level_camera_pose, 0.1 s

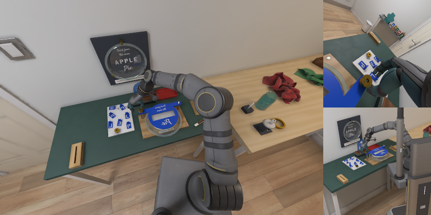R -138 561 408, 1 100 0, -95 1 -32, 33, tips 11 15 104, 20 60 105, 5 61 105. Base. Camera 1460, 0 80 60, 100 0 0
R465640352501600500405501468033t500500500i500500500m500500500 B500500500

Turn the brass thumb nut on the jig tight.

R470640343500600500405500468033t502501501i500501500m500501500
